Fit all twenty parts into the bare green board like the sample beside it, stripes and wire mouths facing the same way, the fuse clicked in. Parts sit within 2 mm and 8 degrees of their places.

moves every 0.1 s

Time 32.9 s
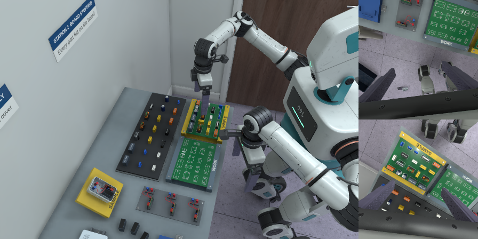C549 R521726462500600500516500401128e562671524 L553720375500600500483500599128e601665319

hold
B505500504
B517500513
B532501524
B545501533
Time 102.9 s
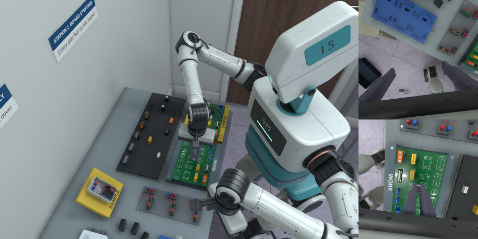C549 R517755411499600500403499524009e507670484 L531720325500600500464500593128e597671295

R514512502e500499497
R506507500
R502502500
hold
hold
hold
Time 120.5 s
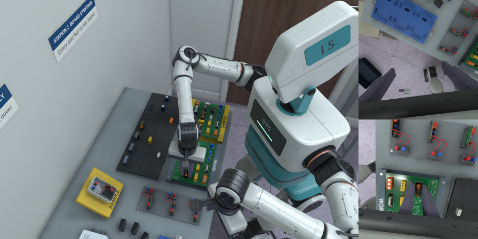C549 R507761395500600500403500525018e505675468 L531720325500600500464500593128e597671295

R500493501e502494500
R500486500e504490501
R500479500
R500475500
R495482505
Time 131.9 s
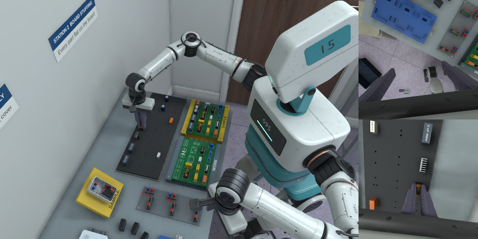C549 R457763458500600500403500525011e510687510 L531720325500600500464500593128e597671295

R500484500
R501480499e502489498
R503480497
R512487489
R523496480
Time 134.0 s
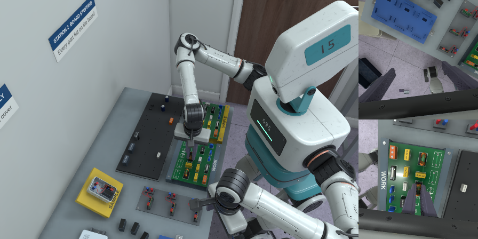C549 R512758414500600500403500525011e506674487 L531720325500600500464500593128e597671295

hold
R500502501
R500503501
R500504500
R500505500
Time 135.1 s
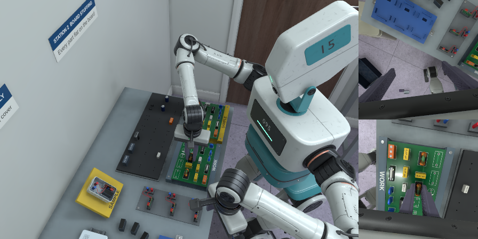C549 R512760414500600500403500525018e506675487 L531720325500600500464500593128e597671295

hold
R500497500
R500490500
R499482500e505489501
R500476500
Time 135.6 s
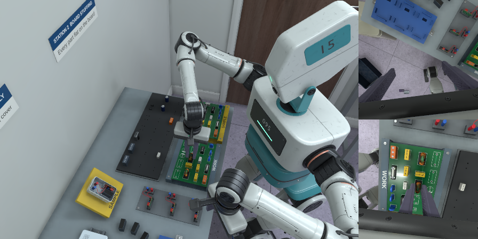C549 R512755414500600500403500525018e507673488 L531720325500600500464500593128e597671295

R497477501
R490487505
R479496511500500500517
R465499518
R456500522
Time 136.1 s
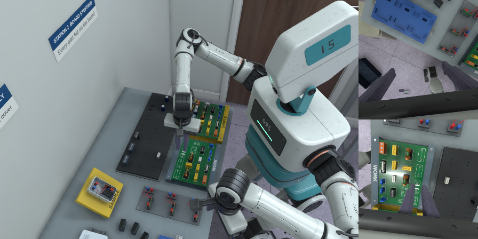C549 R500749420500600499403500525019e508673493 L531720325500600500464500593128e597671295

R452501524
R451500525
R450500525
R451500525e499505503
R451500525e498504499
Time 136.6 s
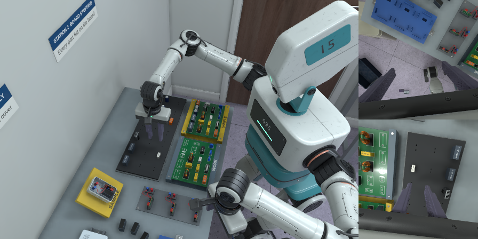C549 R472749433501600499403501525035e508678499 L531720325500600500464500593128e597671295

R452502524e496506495
R455507523
R462511518
R475513511
R488511505
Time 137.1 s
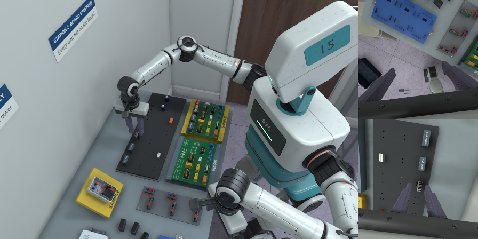C549 R453754442501600499403501525035e505683496 L531720325500600500464500593128e597671295

R496506501
hold
hold
hold
hold
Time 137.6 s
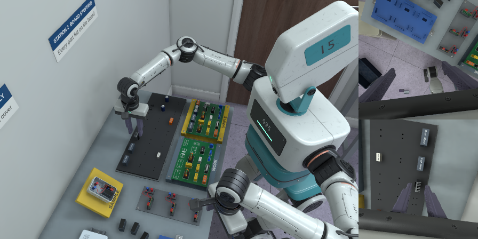C549 R452755442500600500403500525035e505684496 L531720325500600500464500593128e597671295

R500508500
R500515500
R500513500
R500506500
hold
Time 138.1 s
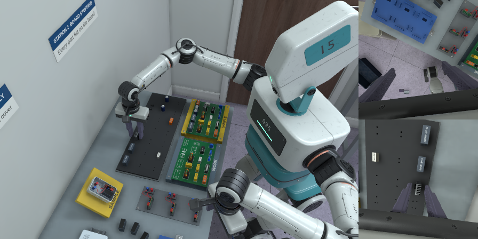C549 R452760442500600500403500525035e504686496 L531720325500600500464500593128e597671295

hold
R500500500500500500474
hold
hold
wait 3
R500499500
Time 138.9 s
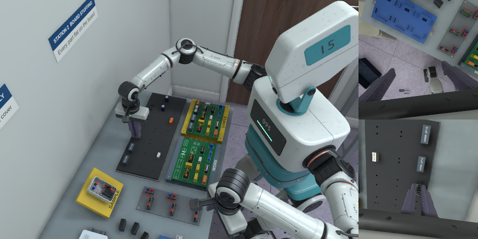C549 R452760442500600500403500525012e504686496 L531720325500600500464500593128e597671295

R500492500500500500497
R501485499500500500497
R507480497500500500497
R517480495500500500497
R531487492501500500505
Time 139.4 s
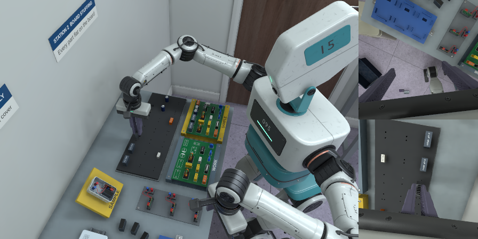C549 R456752441500600500403500525012e506682498 L531720325500600500464500593128e597671295

R543495488
R550499486500500499500e508491513
R553500485
R553501485
R553501484
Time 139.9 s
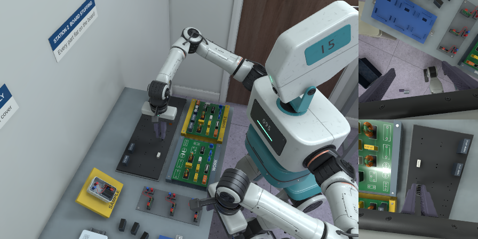C549 R483751434499600500403499525012e510678504 L531720325500600500464500593128e597671295

R553500484
R552500485e502490496
R549502486e501490492
R543505488e499493490
R530508491
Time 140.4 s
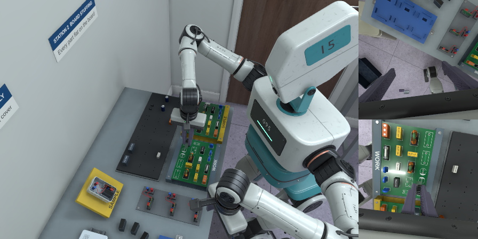C549 R510752427499600500403499525012e510673501 L531720325500600500464500593128e597671295

R516510495
R506507498
hold
hold
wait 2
R500501500
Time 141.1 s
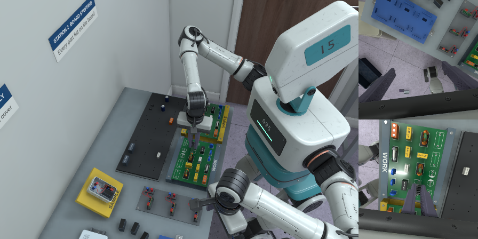C549 R514755426500600500403500525012e510674500 L531720325500600500464500593128e597671295

R500502499
R500503499
R500504500
R500505500
R500505500
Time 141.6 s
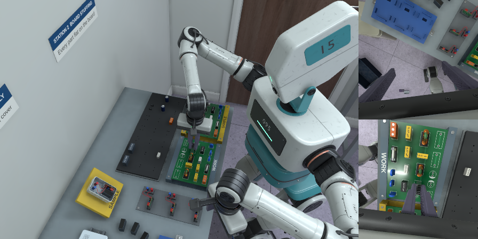C549 R514757426500600500403500525012e509675499 L531720325500600500464500593128e597671295

hold
hold
R500502500500500500510
R500502500500500500507
hold
hold
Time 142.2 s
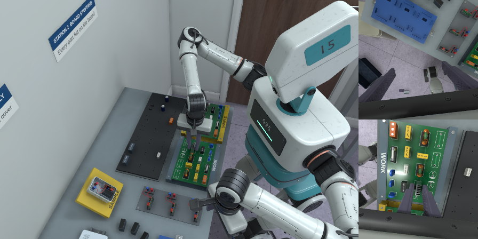C549 R514758426500600500403500525020e509675499 L531720325500600500464500593128e597671295

R500497501
R500489501
R499484500
R495483498
R486486497
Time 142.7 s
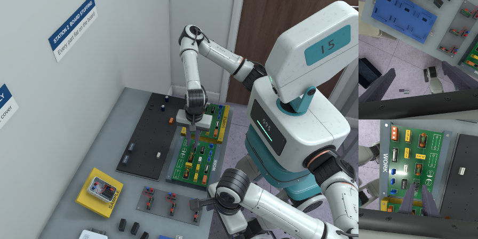C549 R513751425500600500403500525019e510673500 L531720325500600500464500593128e597671295

R471493495
R457499493500500500513e495503491
R449502492e493504486
R448507491e491508483
R450517492e490512481
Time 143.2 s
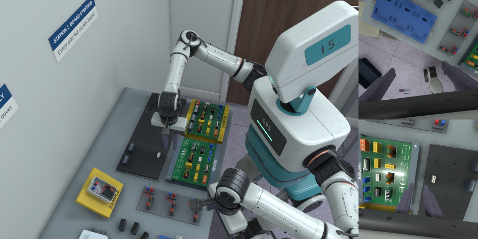C549 R488752421501600500403501525032e507675494 L531720325500600500464500593128e597671295

R458522493
R473519495
R487513498
R495506499
R499502500
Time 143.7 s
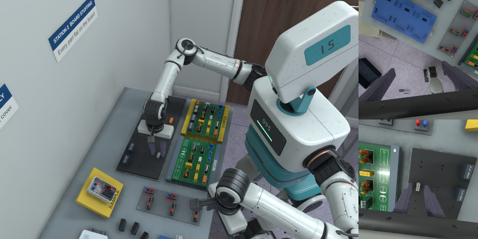C549 R477760419500600500403500525032e504681488 L531720325500600500464500593128e597671295

hold
R500500500
R500503500
R500510500
R501513500
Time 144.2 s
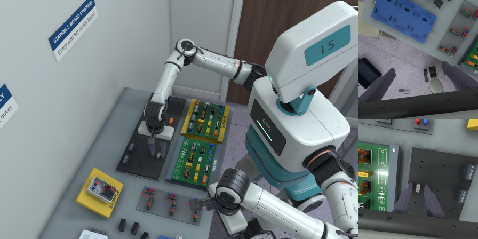C549 R478762419500600500403500525032e504681488 L531720325500600500464500593128e597671295

R501509500
hold
hold
R499500500500500500475
hold
hold
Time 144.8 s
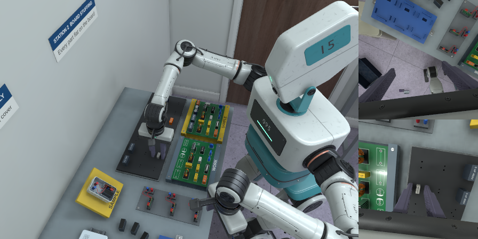C549 R477764419500600500403500525032e503682488 L531720325500600500464500593128e597671295

hold
hold
hold
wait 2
R501492500
R502483500500499500500
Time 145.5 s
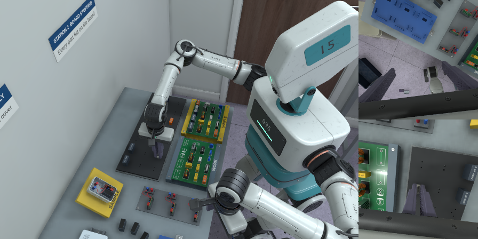C549 R478763419500600500403500525009e504682488 L531720325500600500464500593128e597671295

R507473502500492500500
R515468505500483500500
R528473510500470500500
R538482514501458500500
R543492516501452500500e509497523
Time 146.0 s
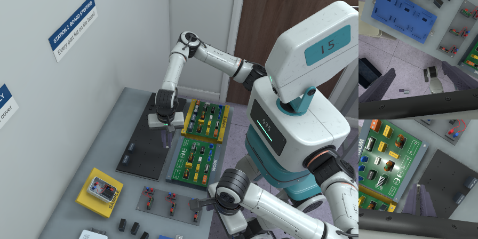C549 R489749423499600500402499480009e507677496 L531720325500600500464500593128e597671295

R546498516500451499500e508501521
R546500516500450499500e507505520
R545501516501451499500e506505517
R540503514501457499500e505504513
R533507511501464499500e503504510
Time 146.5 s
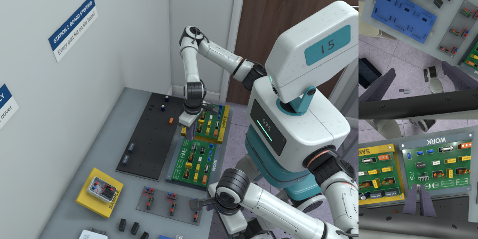C549 R511748431499600500449499414009e511679507 L531720325500600500464500593128e597671295

R520515507500478499500
R509523503500491499500
R503522501
R501515500
R500508500
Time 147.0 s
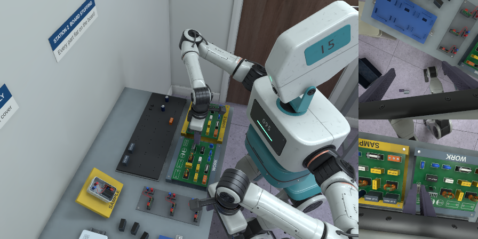C549 R519758434500600500475500403009e510683509 L531720325500600500464500593128e597671295

R500503500500500500500
R500500500
hold
hold
R499501499
R499502499
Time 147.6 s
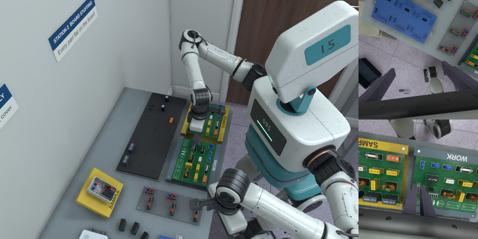C549 R519759434500600500475500403009e510684508 L531720325500600500464500593128e597671295

R500504500
R501505500
R500506500
R500504500
hold
hold
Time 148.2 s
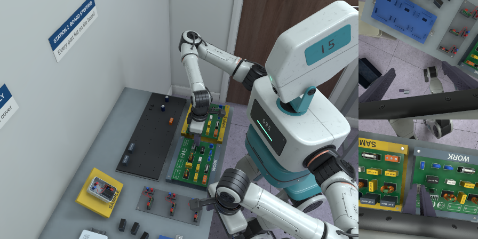C549 R519761434500600500475500403009e509685508 L531720325500600500464500593128e597671295

R500501500500500500507
hold
hold
hold
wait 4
R500492500
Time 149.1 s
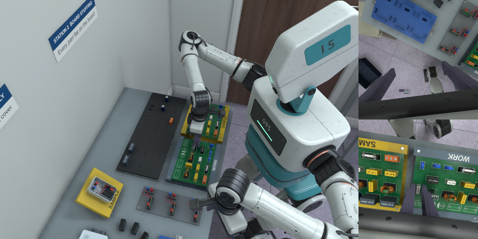C549 R519761434500600500475500403016e509685508 L531720325500600500464500593128e597671295

R500483500
R498474500
R495469500500503500500e506485501
R484473499500511500500e505487500
R471482498501519499523e501493497
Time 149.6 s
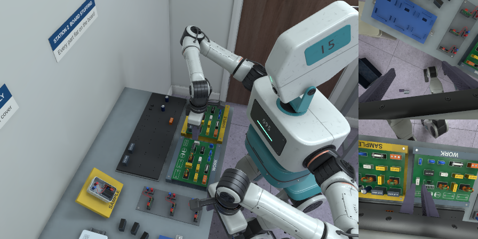C549 R515748434499600500468500405016e512679509 L531720325500600500464500593128e597671295

R458492496500527499500e497498493
R448498495500533500500e495499490
R445501495500535501500e494499487
R445501495500535501500
R444501495500536501500
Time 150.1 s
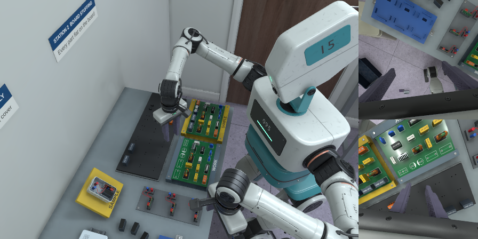C549 R488746431501600500420501440039e509678503 L531720325500600500464500593128e597671295

R444501495500536501500
R444503495500535501500
R444506495500535501500
R447515496501534502500
R454523496501530502500
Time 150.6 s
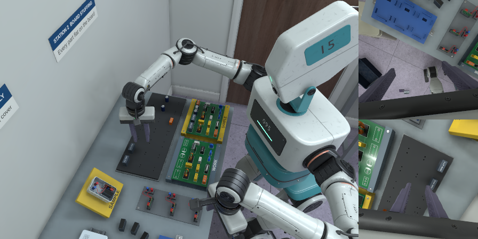C549 R458749427501600500400501504039e503681486 L531720325500600500464500593128e597671295

R468523497500520502500
R482517498500510502500e497507488
R492509499500504501500e500502495
hold
hold
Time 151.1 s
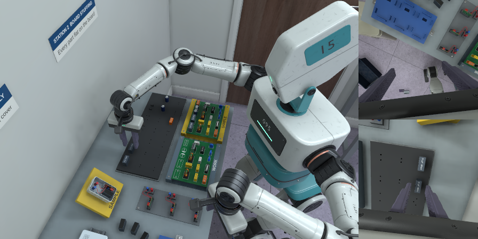C549 R449756426501600500403500524039e502685479 L531720325500600500464500593128e597671295

hold
R500510500
R500520500
R500517500
R500507500
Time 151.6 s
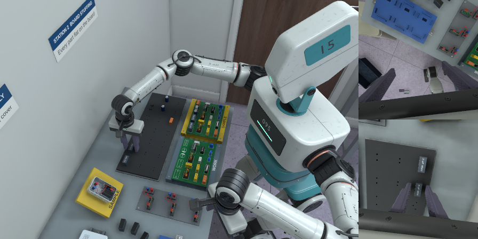C549 R448762426500600500403500524039e501688479 L531720325500600500464500593128e597671295

hold
hold
R500500500500500500473
hold
hold
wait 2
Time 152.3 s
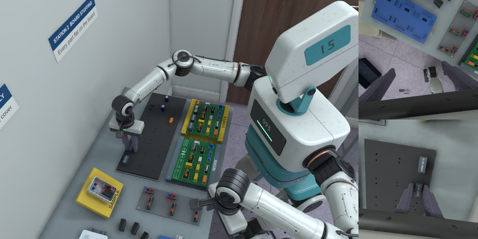C549 R449762426500600500403500524026e501688480 L531720325500600500464500593128e597671295

hold
R500499500
R500492500500500500495
R500485500
R501480499
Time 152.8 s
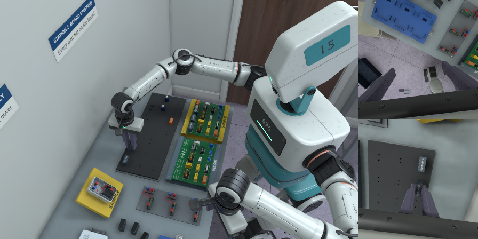C549 R449758426500600500403500524016e501687480 L531720325500600500464500593128e597671295

R504480497
R513487492
R524496485
R535500478
R543500472
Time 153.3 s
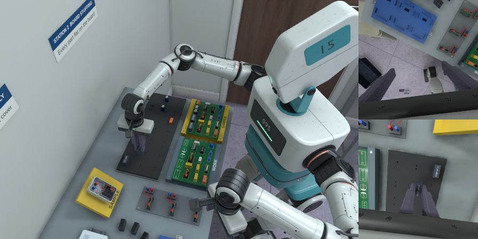C549 R461753419500600501403499524016e502682481 L531720325500600500464500593128e597671295

R546500470e503489497
R546499470e503488492
R546500470
R546501470
R543502472
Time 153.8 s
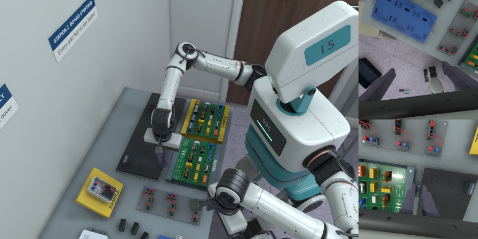C549 R487754403500600501403500524016e504677476 L531720325500600500464500593128e597671295

R538504476
R526508483
R514510491
R505507497
hold
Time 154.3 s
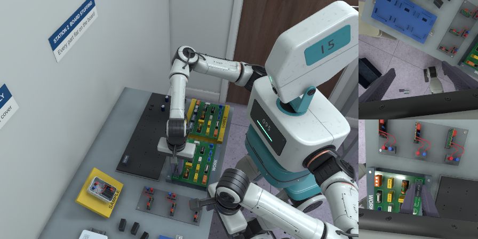C549 R498757396500600500403500524016e504677470 L531720325500600500464500593128e597671295

R500500500
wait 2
R500501500
R500503499
R500505499
R499505500
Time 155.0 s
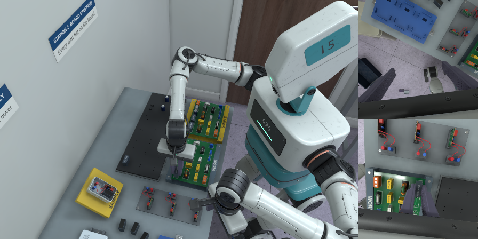C549 R498759396500600500403500524016e504678470 L531720325500600500464500593128e597671295

R500505500
R500503500
hold
hold
R500502500500500500510
R500502500500500500507
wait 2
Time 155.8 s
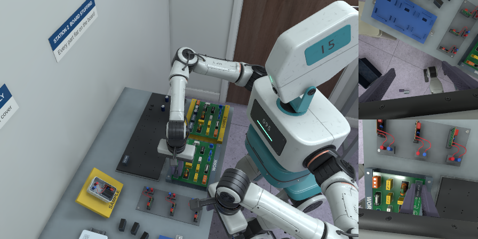C549 R497759396500600500403500524016e504678469 L531720325500600500464500593128e597671295

hold
hold
R500496500
R500490500
R500484500
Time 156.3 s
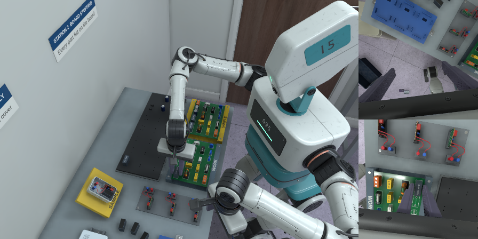C549 R497758396500600500403500524023e504678470 L531720325500600500464500593128e597671295

R499483500
R494487501
R483493505
R471498509500500500516
R459501513e498505505
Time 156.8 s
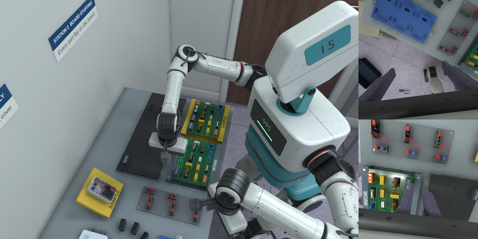C549 R488752399500600500403500524023e504677471 L531720325500600500464500593128e597671295

R451501515e498506503
R449500515
R449500515
R449500515
R450501515
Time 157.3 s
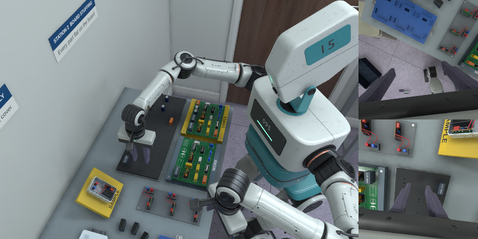C549 R459752407501600500403501524039e502682469 L531720325500600500464500593128e597671295

R454503514
R462506511
R475509506
R488509503
R495505501
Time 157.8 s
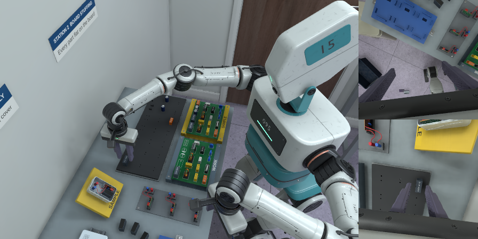C549 R445756411501600500403501524039e502689459 L531720325500600500464500593128e597671295

hold
hold
hold
R500510500
R500520500
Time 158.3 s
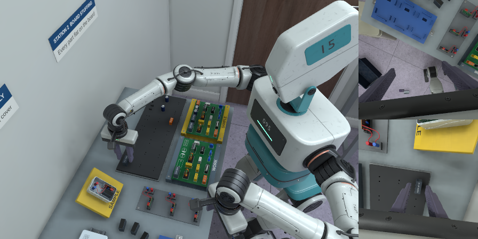C549 R445759411500600501403500524039e502690459 L531720325500600500464500593128e597671295

R500517500
R500507499
hold
hold
R500500500499500500473
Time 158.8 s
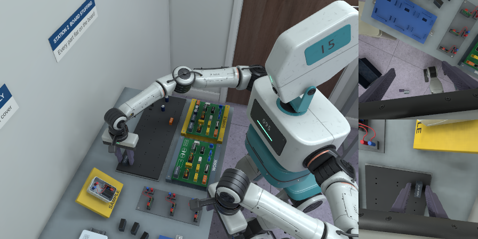C549 R445762411500600500403500524039e502692459 L531720325500600500464500593128e597671295

hold
hold
hold
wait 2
R500499501500500500495
R500493500
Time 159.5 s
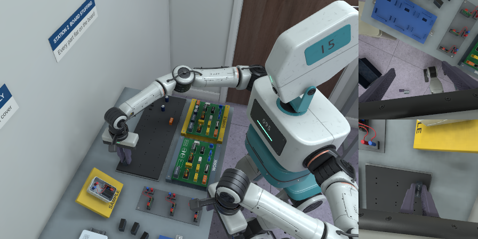C549 R445762411500600500403500524016e501692460 L531720325500600500464500593128e597671295

R501485500
R507480499
R516479499
R530487499
R543495498
